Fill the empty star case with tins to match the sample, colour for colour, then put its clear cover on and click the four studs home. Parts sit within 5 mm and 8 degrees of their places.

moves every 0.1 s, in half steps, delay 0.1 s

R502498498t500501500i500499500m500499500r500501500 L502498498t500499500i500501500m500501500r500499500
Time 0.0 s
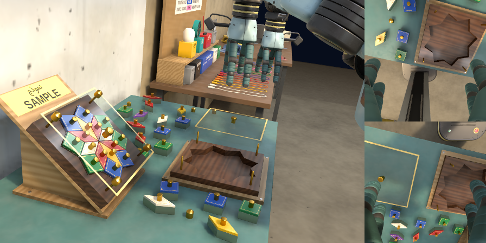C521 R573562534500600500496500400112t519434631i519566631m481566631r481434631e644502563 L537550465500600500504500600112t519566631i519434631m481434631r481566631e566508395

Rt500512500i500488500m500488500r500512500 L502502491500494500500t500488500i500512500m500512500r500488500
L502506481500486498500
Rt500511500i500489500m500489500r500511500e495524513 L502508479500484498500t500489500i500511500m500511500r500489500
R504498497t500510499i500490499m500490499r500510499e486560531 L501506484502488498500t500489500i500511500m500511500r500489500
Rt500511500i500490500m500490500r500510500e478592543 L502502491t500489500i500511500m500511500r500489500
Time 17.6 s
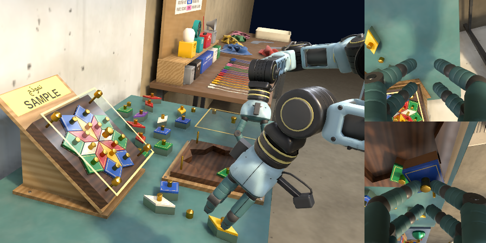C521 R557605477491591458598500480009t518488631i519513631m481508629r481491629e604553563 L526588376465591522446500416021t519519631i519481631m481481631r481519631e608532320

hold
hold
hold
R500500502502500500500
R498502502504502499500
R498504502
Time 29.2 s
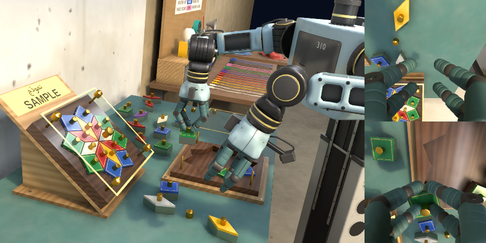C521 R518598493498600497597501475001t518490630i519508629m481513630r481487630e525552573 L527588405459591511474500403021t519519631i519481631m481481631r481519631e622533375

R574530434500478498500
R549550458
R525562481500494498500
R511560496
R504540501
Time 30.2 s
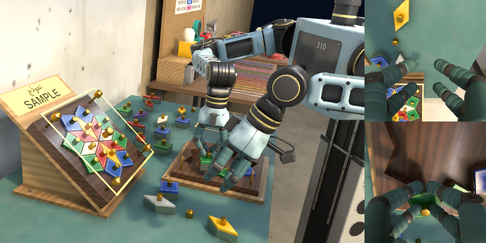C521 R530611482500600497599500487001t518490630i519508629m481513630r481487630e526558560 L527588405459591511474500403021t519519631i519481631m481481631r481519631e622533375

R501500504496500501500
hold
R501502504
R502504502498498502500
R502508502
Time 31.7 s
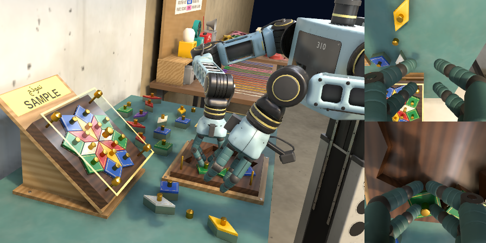C521 R529618481498600495599501488003t518489630i519509629m481513630r481487630e527561560 L527588405459591511474500403021t519519631i519481631m481481631r481519631e622533375

Rt500493501m500506501r500495501
hold
Rm500502500
Rr500499500
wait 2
R500474502
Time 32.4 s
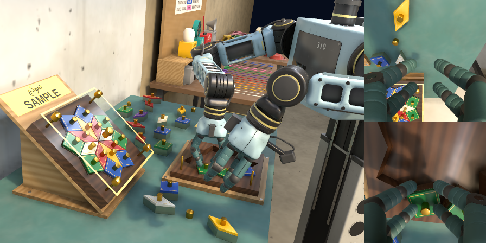C521 R529618481498600495599501488020t518482631i519518631m481518631r481482631e527561561 L527588405459591511474500403021t519519631i519481631m481481631r481519631e622533375

R499450506498502500500
R488428523496502499500
R477426546492504500500
R458446576488504500500
R444468597482506502500
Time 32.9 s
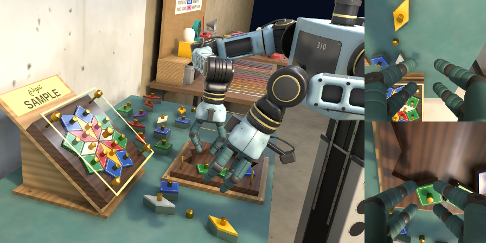C521 R527608485498600492599501487020t518482631i519518631m481518631r481482631e526557565 L527588404459591511474500403021t519519631i519481631m481481631r481519631e622533375

R437486611480508504500
R434494615480508504500
R434496617480508504500
R434496617480508504500
R434496617480508504500
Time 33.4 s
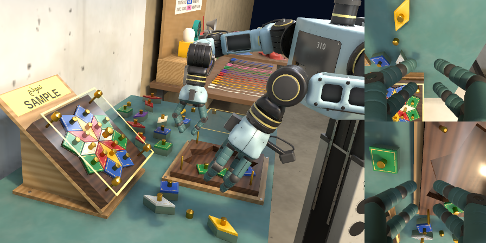C521 R514605507495597478598500481020t518482631i519518631m481518631r481482631e533554591 L527588405459591511474500403021t519519631i519481631m481481631r481519631e622533375

R434496617480508504500
R434498617480508504500
R436500615481508506500
R441514604483508506500
R450532588485506505500
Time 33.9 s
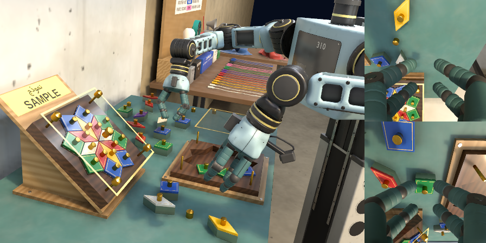C521 R500604531491593464597500476020t518482631i519518631m481518631r481482631e548548611 L527588405459591511474500403021t519519631i519481631m481481631r481519631e622533375

R467546560
R482552534
R493538516498502502500
hold
R502506502
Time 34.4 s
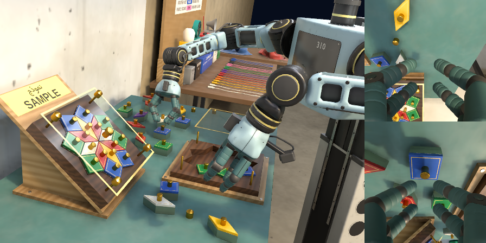C521 R494613541489591459597500474020t518482631i519518631m481518631r481482631e554547615 L527588405460591511474500403021t519519631i519481631m481481631r481519631e622532375

R504500499500500500500
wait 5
R502500500
hold
hold
R502508500
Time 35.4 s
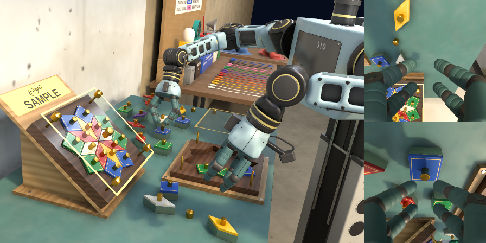C521 R494613541489591459596500474020t518482631i519518631m481518631r481482631e554547615 L527588405459591511474500403021t519519631i519481631m481481631r481519631e622532375

R502518500
R504526501
R504528501
R502520502
hold
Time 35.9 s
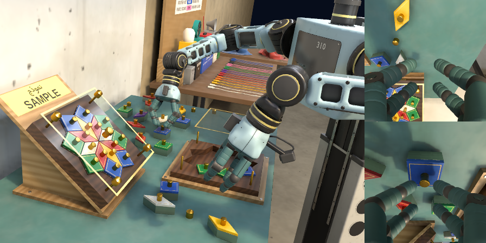C521 R494617541489591459596500474020t518482631i519518631m481518631r481482631e554548615 L527588405459591511474500403021t519519631i519481631m481481631r481519631e622532375

hold
Rt500505500i500495500m500495500r500506500
hold
Rt500505500i500495500m500495500
Rt500501500i500499500m500499500r500502500
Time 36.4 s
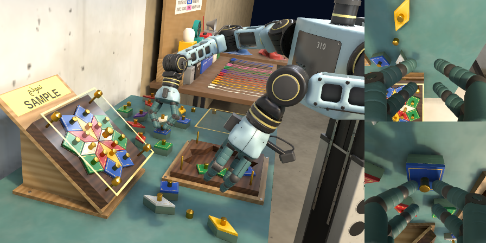C521 R494618541489591459596500474014t518485631i519515631m481516631r481485631e553549614 L527588405459591511474500403021t519519631i519481631m481481631r481519631e622532375

Rt500504499i500495498m500495498r500505498
Rr500505498
R502494502i500495498m500495498r500505498
R502470500
R504442497i500495499
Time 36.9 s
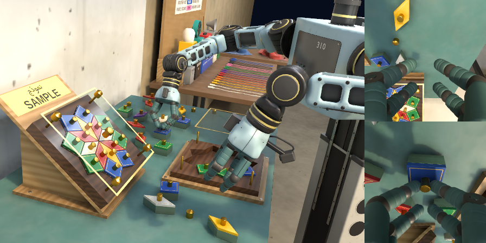C521 R494618541489591459596500474010t518487631i519513631m481511630r481490630e554549614 L527588405459591511474500403021t519519631i519481631m481481631r481519631e622533375

R515418485500494500500m500499500
R530406465500488500500
R551416439500480500500
R569432417500472500500e474492485
R582452402500468500500e464504475
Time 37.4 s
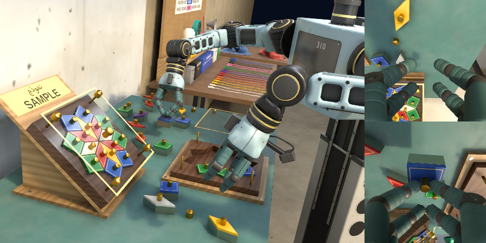C521 R498603536490591459598501479009t518487631i519513631m481509629r481492629e554545615 L527588405459591511474500403021t519519631i519481631m481481631r481519631e622532375

R589466394500464498500e454510464
R591480394500464498500e450524455
R591490394500462498500e447530448
R589502396498464500500e447534439
R581516406498468500500e450534437
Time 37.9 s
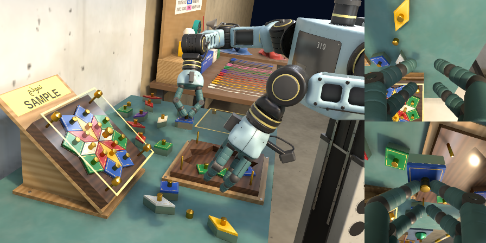C521 R513597517500591458600500500009t518487631i519513631m481508629r481492629e545548608 L527588405459591511474500403021t519519631i519481631m481481631r481519631e622532375

R560538433498476500500
R535556462
R516566487
R507564496
R502544502500500500500
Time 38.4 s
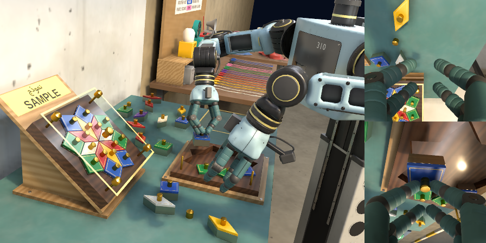C521 R526605501508591458598500518009t518487631i519513631m481508629r481492629e539555599 L527588405459591511474500403021t519519631i519481631m481481631r481519631e622533375

hold
hold
hold
hold
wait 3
R500498502
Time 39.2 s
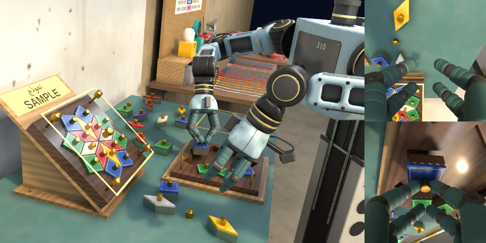C521 R526610501508591458598500518009t518487631i519513631m481508629r481492629e539557599 L527588405459591511474500403021t519519631i519481631m481481631r481519631e622533375

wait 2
R501500504500496500500
R501500504500492498500
R503502504500492498500
R502502502
R502508502
R502512502
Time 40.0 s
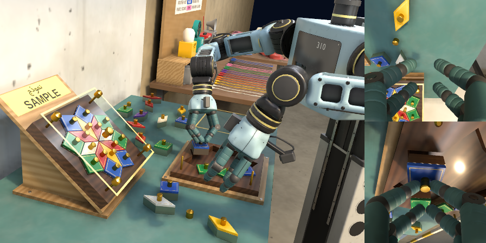C521 R526611502510591459598499522009t518487631i519513631m481508629r481492629e539557599 L527588405459591511474500403021t519519631i519481631m481481631r481519631e622533375

R498520502
R497526505
R497524505
R501518504t500502499i500496498
Rt500501500i500499500
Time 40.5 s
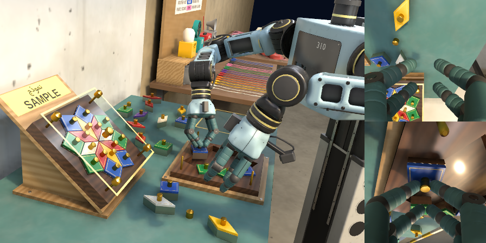C521 R526615502510590459597499522009t518487631i519513631m481508629r481492629e540558598 L527588405459591511474500403021t519519631i519481631m481481631r481519631e622533375

R502504502t500499500i500501500m500501500r500499500
Rt500497500i500503500m500504500r500496500
Rt500495500i500505500m500506500r500494500
hold
Rm500505501r500495501
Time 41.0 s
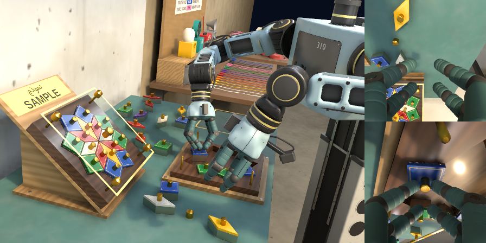C521 R526616502510591459597499522015t518484631i519515631m481511629r481489629e540559598 L527588405459591511474500403021t519519631i519481631m481481631r481519631e622533375

Rm500504501r500495501
Rm500504502
Rm500503501r500496501
hold
hold
R500470502
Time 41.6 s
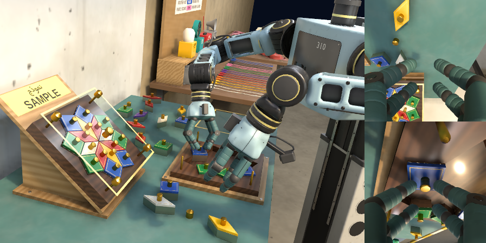C521 R526616502510591459597499522020t518482631i519518631m481517631r481483630e540559598 L527588405459591511474500403021t519519631i519481631m481481631r481519631e622533375

R495444503500496500500
R470428512500486500500
R441434520500474500500
R410456530500464500500
R393478536500456500500
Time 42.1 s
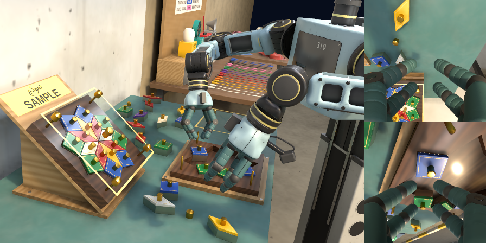C521 R522607504512591460596499528020t518482631i519518631m481518631r481482631e539555599 L527588405459591511474500403021t519519631i519481631m481481631r481519631e622533375

R391504538498456500500
R403526536498460502500
R432546526498472502500
R460554516501484504500
R486544509
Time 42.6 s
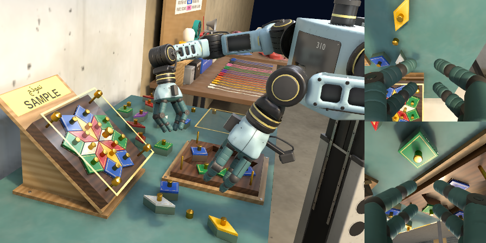C521 R501607510524590464584500554020t518482631i519518631m481518631r481482631e534555592 L527588405459591511474500403021t519519631i519481631m481481631r481519631e622533375

hold
R500510502
R502502502500500500500
hold
hold
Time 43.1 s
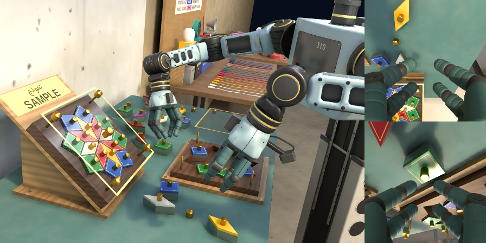C521 R499613511524591465582500557020t518482631i519518631m481518631r481482631e534557590 L527588405459591511474500403021t519519631i519481631m481481631r481519631e622533375

hold
R500510502
R500520502
R500528502
R500526500
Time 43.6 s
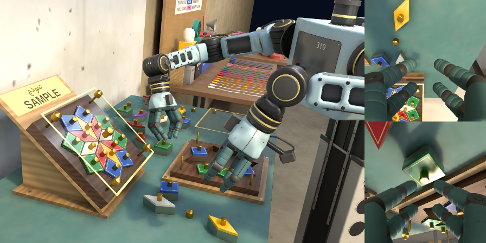C521 R499615511524590465582500557020t518482631i519518631m481518631r481482631e534558590 L527588405459591511474500403021t519519631i519481631m481481631r481519631e622533375

R502518502
hold
R502502502
Rt500506500i500494500m500496501r500504501
hold
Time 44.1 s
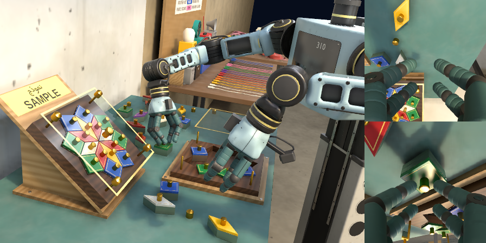C521 R499618511524590465582500557020t518482631i519518631m481518631r481482631e534559590 L527588405459591511474500403021t519519631i519481631m481481631r481519631e622533375

Ri500494500m500495500r500505500
Rt500502500i500498500
Rt500504499i500494498m500495498r500505498
hold
R502494502t500505498i500493497m500495498r500505498
R502470502
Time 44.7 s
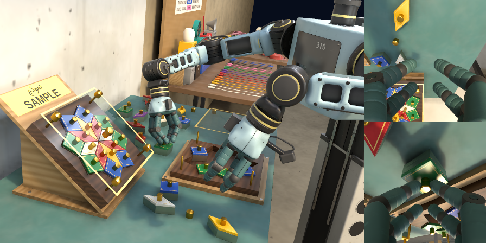C521 R499618511524590465582500557009t518488631i519513631m481511630r481489630e534559590 L527588405459591511474500403021t519519631i519481631m481481631r481519631e622533375

R502442502
R504412501i500494498r500501500
R510396500500498500500e492458510
R542404498500490500500
R576424495500482500500
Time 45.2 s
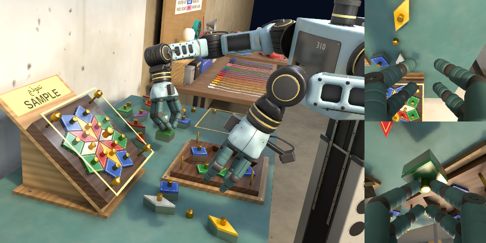C521 R500604511524591465582500557009t518488631i519513631m481508629r481491629e533555591 L527588405459591511474500403021t519519631i519481631m481481631r481519631e622533375

R613454492500472500500
R633476492500468498500
R643492490500466498500
R645498491500464498500
R647500489502464498500
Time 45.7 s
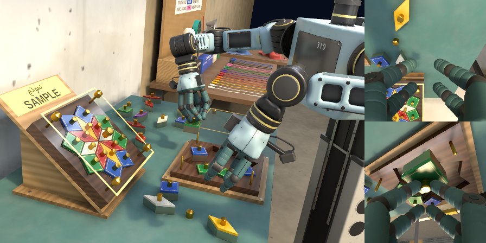C521 R523596509529591470570501572009t518488631i519513631m481508629r481491629e536551596 L527588405459591511474500403021t519519631i519481631m481481631r481519631e622533375

R647500491502464498500
R643506490500466498500
R631516492500468498500
R597538495499476496500
R559558498
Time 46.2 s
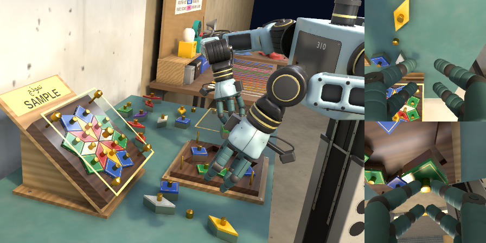C521 R552598507535591479551501586009t518488631i519513631m481508629r481491629e536554596 L527588405459591511474500403021t519519631i519481631m481481631r481519631e622533375

R527568501500494498500
R511564502
R505544503
R502522502
hold
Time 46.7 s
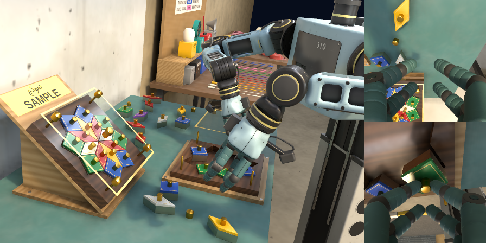C521 R557610507538590480547500588009t518488631i519513631m481508629r481491629e537559594 L527588405460591511474500403021t519519631i519481631m481481631r481519631e622533375

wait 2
R500500500500498500500
R500502498502498500500
R500504498
R500504500502498500500
R500508502
